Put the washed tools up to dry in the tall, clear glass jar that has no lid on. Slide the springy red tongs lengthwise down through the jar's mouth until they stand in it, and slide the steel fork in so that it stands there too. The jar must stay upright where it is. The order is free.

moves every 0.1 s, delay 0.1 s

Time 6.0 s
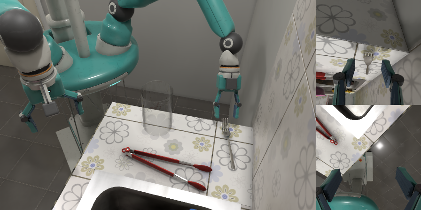C545 R438616352500600500414500450096e394566409 L554663401499585447600500498050e519577482

L500503501
L500504501
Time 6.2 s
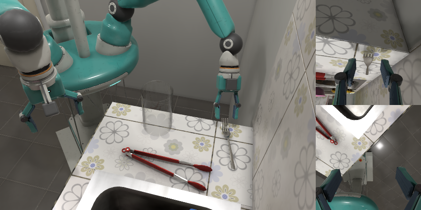C545 R438616352500600500414500450096e394566409 L554664401499585447600500498042e519577482

L500504500501500500500
L500504500
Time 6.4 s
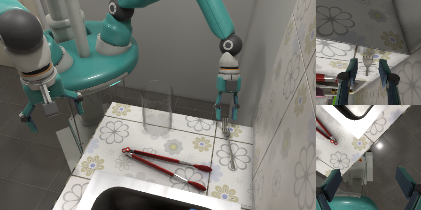C545 R438616352500600500414500450096e394566409 L554665401499585447600500498040e519578482

L499504500
L499504501
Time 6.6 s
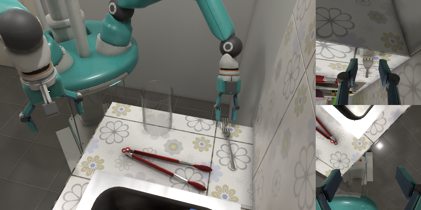C545 R438616352500600500414500450096e394566409 L554667401499585448600500498040e520579481

L500504501
L500504501
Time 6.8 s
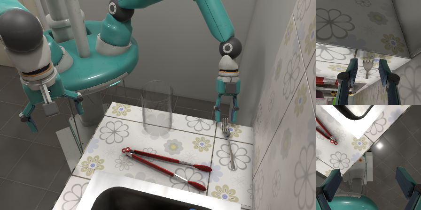C545 R438616352500600500414500450096e394566409 L554668401499585448600500498040e520579481

L500504500
L499503500
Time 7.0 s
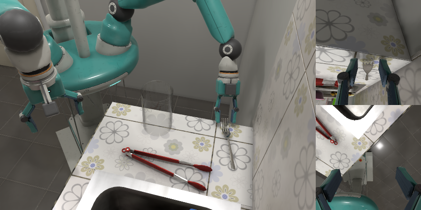C545 R438616352500600500414500450096e394566409 L554669401499585448600500498040e520580481

L500503501
L500503501
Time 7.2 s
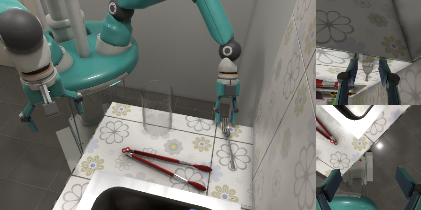C545 R438616352500600500414500450096e394566409 L554670401499585448600500498040e520581481

L500503501
L499503500
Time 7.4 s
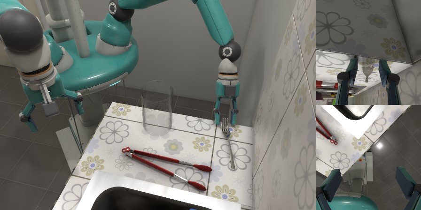C545 R438616352500600500414500450096e394566409 L554671401499585447600500498041e521581480

L500499500
hold
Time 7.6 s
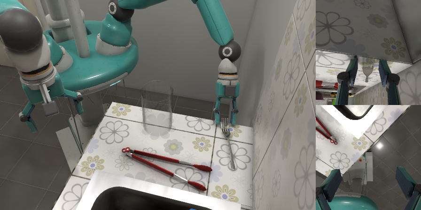C545 R438616352500600500414500450096e394566409 L554671401499585447600500498040e521581480

hold
hold
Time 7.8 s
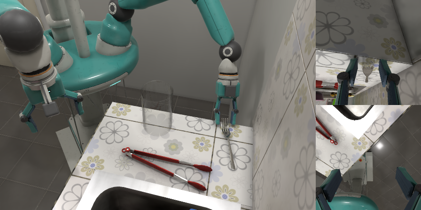C545 R438617352500600500414500450096e394566409 L554671401498585448600500498040e521581480

hold
hold
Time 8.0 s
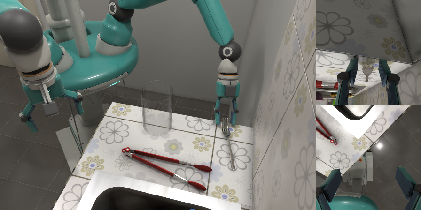C545 R438616352500600500414500450096e394566409 L554671401498585448600500498041e521581480

L499498500
L499497500500499499460
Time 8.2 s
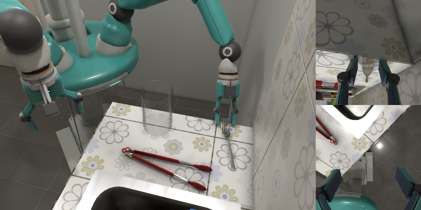C545 R438616352500600500414500450096e394566409 L554671401498585448600500498040e521581480

hold
L500498501500500500500
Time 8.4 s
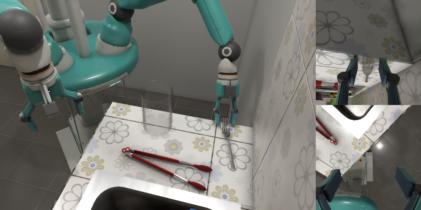C545 R438616352500600500414500450096e394566409 L554670401500585448600500499039e520581480

hold
hold
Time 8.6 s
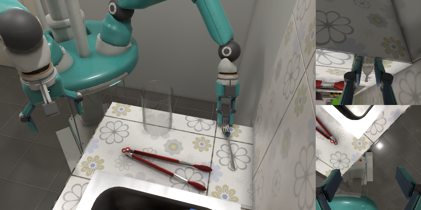C545 R438616352500600500414500450096e394566409 L554670401499585448600500498024e520581480

hold
hold
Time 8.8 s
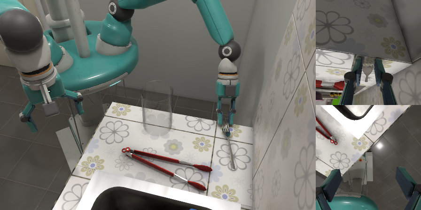C545 R438616352500600500414500450096e394566409 L554670401499585448600500498023e520581480

hold
L496487500501502499500
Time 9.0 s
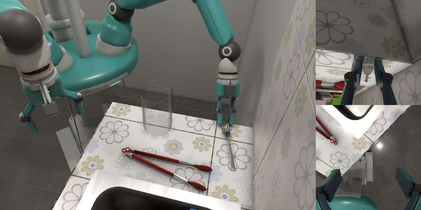C545 R438616352500600500414500450096e394566409 L554670401499585448600500498023e520581480

L492474499502503497500
L486461498504506493500
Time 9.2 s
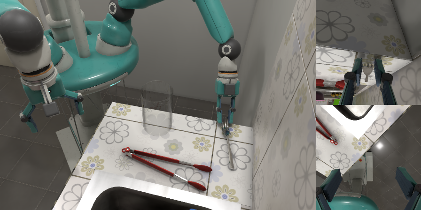C545 R438617352500600500414500450096e394566409 L553667401499586448600499496023e520580481

L481455498507510489500
L480453498509511488500
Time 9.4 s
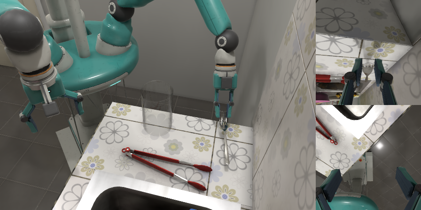C545 R438616352500600500414500450096e394566409 L550658400502588452599492491023e516574482

L478455498509511488500
L477457498508511488500
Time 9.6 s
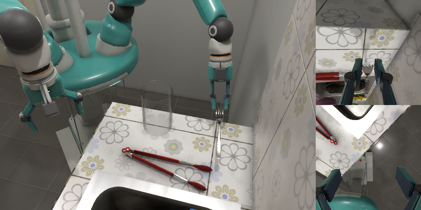C545 R438616352500600500414500450096e394566409 L545648400507590458597484481023e511568482

L476458498508512489500
L476460498509512489500
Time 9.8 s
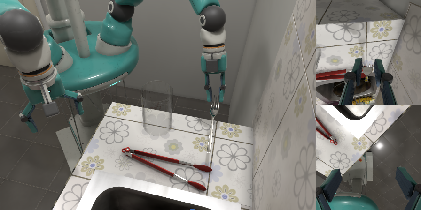C545 R438616352500600500414500450096e394566409 L540639399512592463593477472023e506563483

L476461498509511489500
L476462498509511489500
